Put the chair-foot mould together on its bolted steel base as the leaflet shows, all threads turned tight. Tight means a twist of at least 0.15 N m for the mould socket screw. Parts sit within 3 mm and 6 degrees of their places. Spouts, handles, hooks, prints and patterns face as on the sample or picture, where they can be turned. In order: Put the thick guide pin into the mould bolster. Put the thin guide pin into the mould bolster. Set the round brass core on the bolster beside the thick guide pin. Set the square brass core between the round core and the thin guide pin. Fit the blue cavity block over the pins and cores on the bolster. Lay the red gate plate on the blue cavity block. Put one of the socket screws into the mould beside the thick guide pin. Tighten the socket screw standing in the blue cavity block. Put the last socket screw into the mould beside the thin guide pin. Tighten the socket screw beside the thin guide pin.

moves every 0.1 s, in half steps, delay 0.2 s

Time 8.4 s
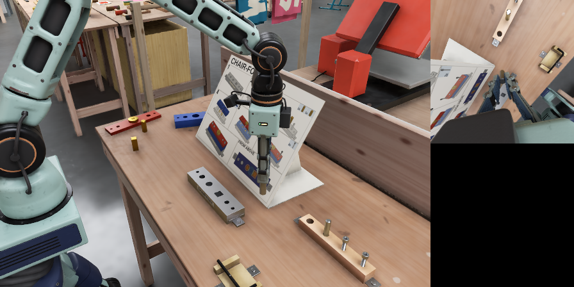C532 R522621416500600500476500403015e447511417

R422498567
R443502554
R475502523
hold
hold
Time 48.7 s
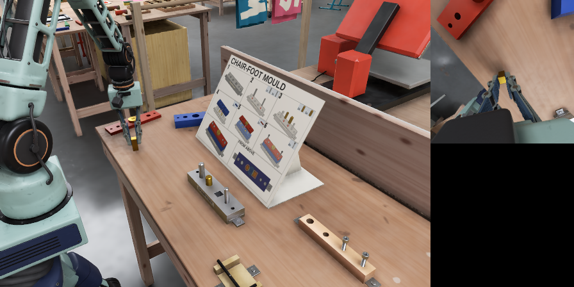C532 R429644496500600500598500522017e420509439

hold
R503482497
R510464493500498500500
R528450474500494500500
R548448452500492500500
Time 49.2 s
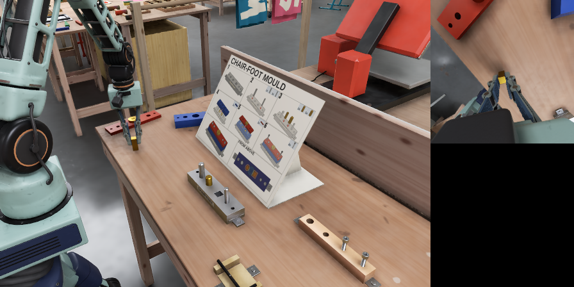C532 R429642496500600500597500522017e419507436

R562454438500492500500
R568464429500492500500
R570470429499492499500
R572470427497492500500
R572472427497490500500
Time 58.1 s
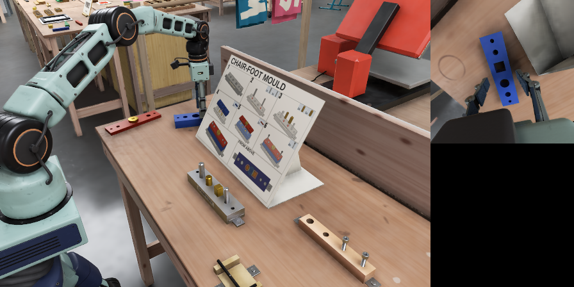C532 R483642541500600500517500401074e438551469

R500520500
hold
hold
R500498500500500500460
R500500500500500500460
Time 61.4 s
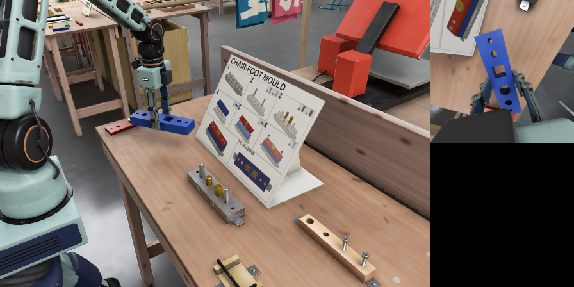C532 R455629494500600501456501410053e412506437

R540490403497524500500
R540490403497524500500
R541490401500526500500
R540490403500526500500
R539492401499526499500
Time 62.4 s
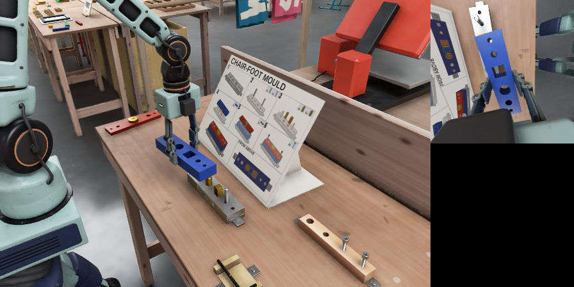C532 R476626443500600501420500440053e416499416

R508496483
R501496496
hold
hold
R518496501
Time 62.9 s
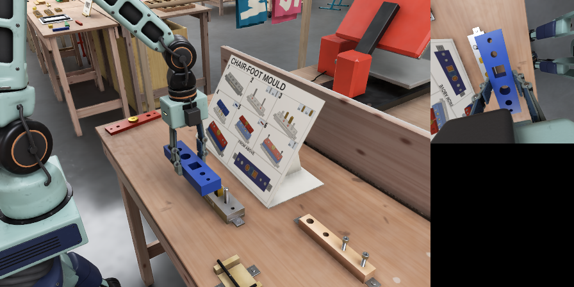C532 R480626433501600500414501449053e417498413

R540498502
R558502503
R564508503
R547514500
R521518498499502499500
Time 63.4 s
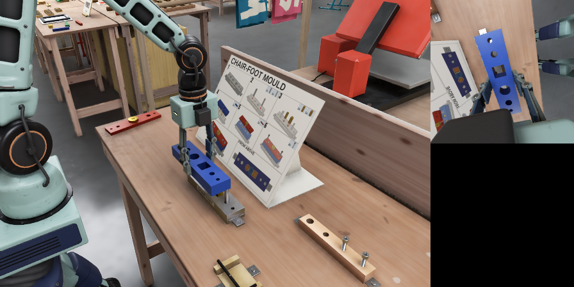C532 R488627433500600500414500449053e422501418

R506514500
R500510500
R499504499
hold
hold
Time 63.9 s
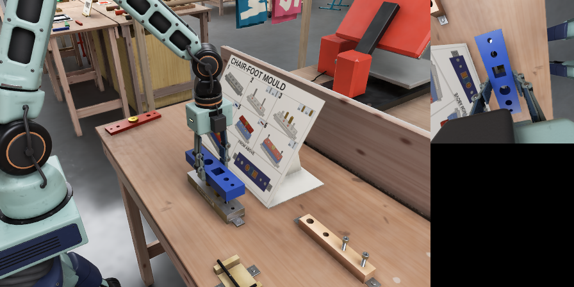C532 R494632433501600500414500449053e429504424

R500512500e509508514
R500530500e518514522
R500538500
R497536500
R499526499
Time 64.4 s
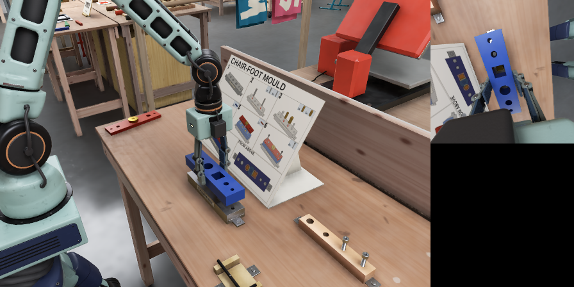C532 R494636433500600500414500449053e431506426

R499516499
R499506499
hold
hold
R500496500
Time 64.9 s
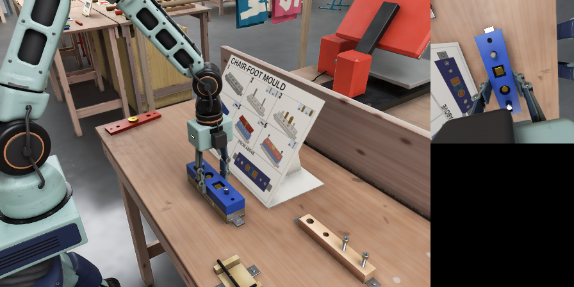C532 R494642433500600500414500449053e435508429

hold
hold
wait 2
R500500500500500500515
hold
hold
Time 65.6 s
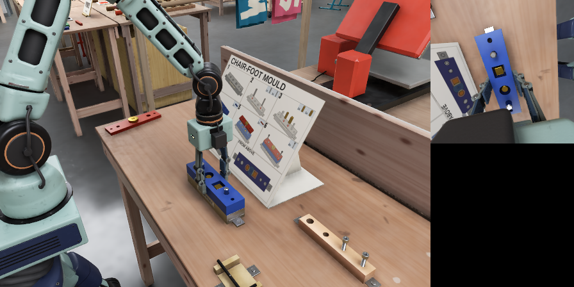C532 R494642433500600500414500449054e435508428

hold
hold
hold
R500482500
R497462503500496500506
R485444519500486500500
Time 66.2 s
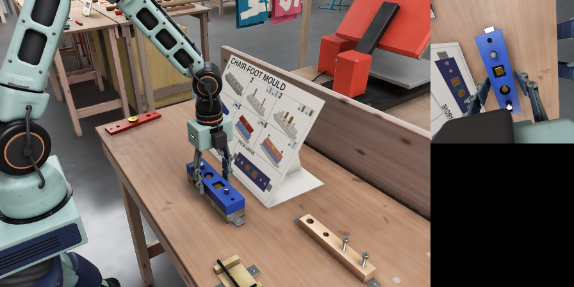C532 R494642433500600500414500449069e434508428

R473438537500474500500
R459450560500468500500
R448468578499464501500
R440482586499462501500
R439490588500464500500
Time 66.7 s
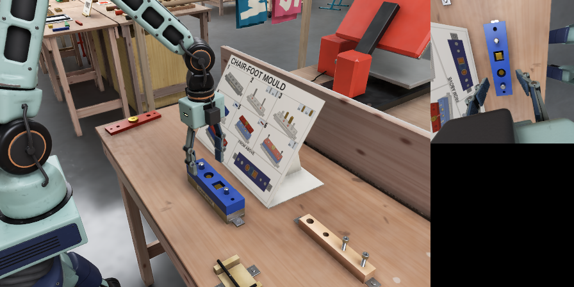C532 R487628443501600500426501433075e422502423

R437494589501464501500
R439498591501464501500
R439500591501464501500
R437502589501464501500
R437502589501462501500
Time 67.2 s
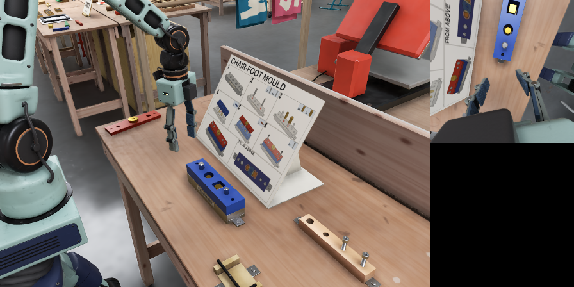C532 R472626465501600500451500413075e416501425

R439504588500464500500
R437506589500464500500
R440508586501464501500
R440508589501462501500
R439510588501462501500
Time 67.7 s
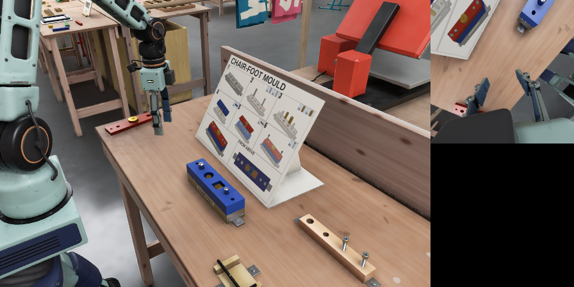C532 R453627492501600499487499401075e412505436

R437512589501464501500
R439512588501464501500
R439512588501464501500
R439514588501464501500e481538551
R440518586503464500500
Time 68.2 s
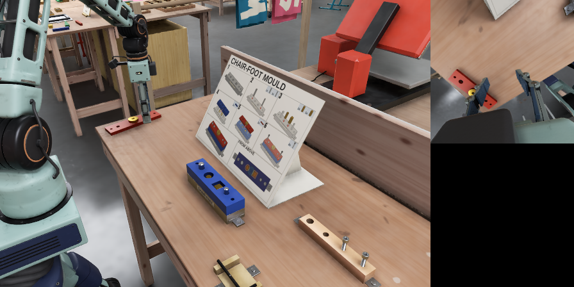C532 R435629517500600499523499403075e409514449

R443526583503464500500
R447536576501466501500
R456544563501468501500
R474542539503476500500
R488536516503484500500
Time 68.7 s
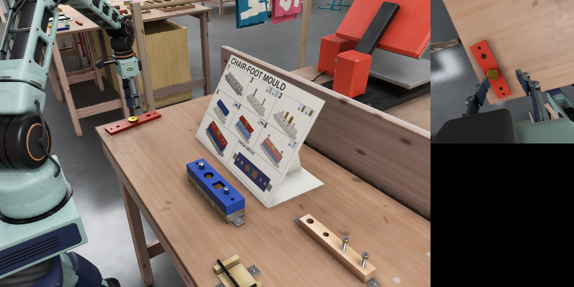C532 R420637539500600499554499416075e406528464

R496520504
hold
hold
R500500500500500500500
hold
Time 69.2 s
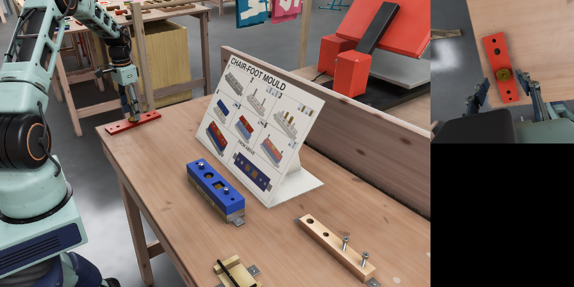C532 R417643543500600500563500422075e406531467

R503508500
R506524497
R506534497
R501532499
R500524497
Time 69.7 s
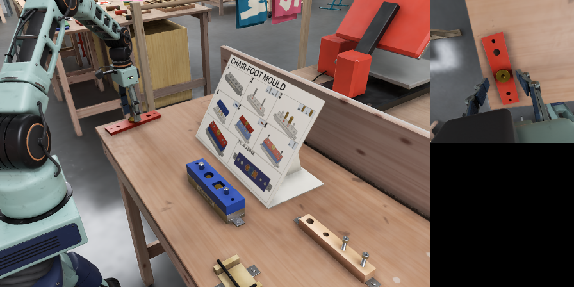C532 R418646542500600500563500422075e406533468

hold
hold
R500498500500500500460
R500500500500500500460
R501500501500500500460
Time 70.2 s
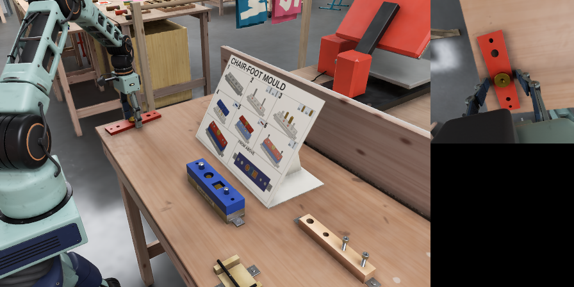C532 R418650542500600500563500422074e407534469

R500500500500500500460
R500500500500500500460
R500500500500500500490
R500500500500500500490
R500500500500500500490
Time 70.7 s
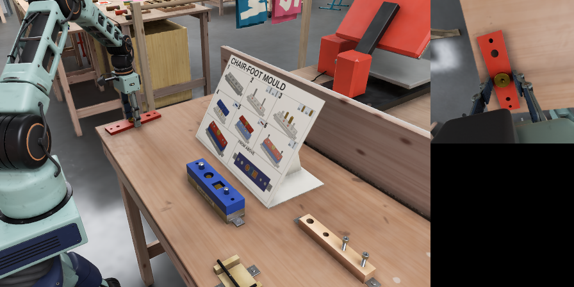C532 R418650542500600500563500422053e407534469

hold
hold
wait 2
R503484497500498500500
R507466490500492500500
R521448473500482500500
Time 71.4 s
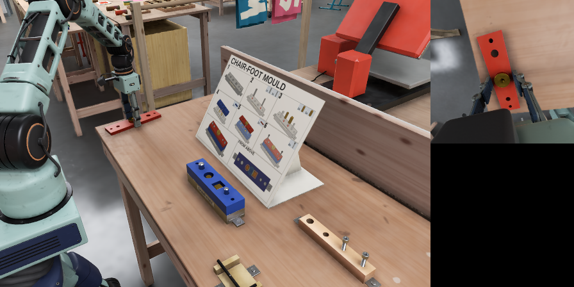C532 R418650542500600500563500422053e407534468

R536440451500476500500
R546446434500472500500
R552458425500472500500
R556470421497472500500
R557474419497472500500
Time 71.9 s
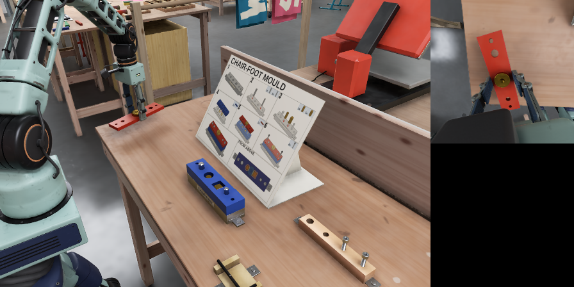C532 R428637528500600501579501439053e412520456

R555476419499472501500
R556476418500472500500
R557478417499472499500
R559478418499472499500
R557478419497472500500
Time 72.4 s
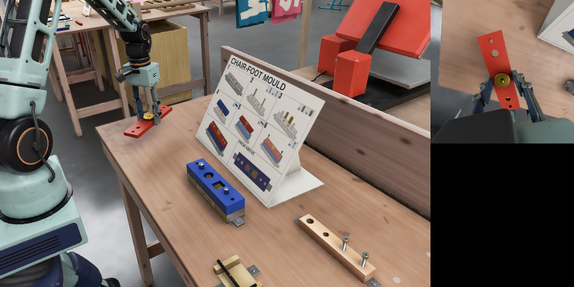C532 R442632507500600501592500460053e418510443

R556478418497472500500
R556478418499472499500
R556480421500470500500
R557482419499470501500
R557482419497472500500
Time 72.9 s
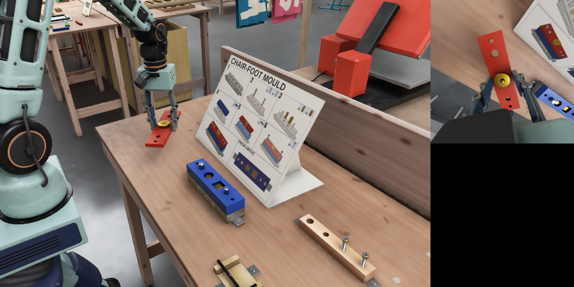C532 R458626485500600501599500487053e422503427

R555484419499472499500
R549488428499476499500
R537492447499482499500
R523494467500488500500
R511494486
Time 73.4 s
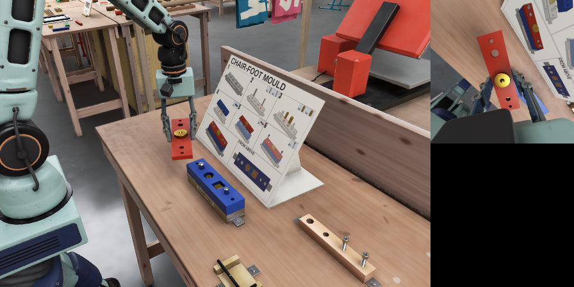C532 R474623463500600500599500514053e424500415

hold
R500498500499500499500
hold
hold
R510494484500496500500
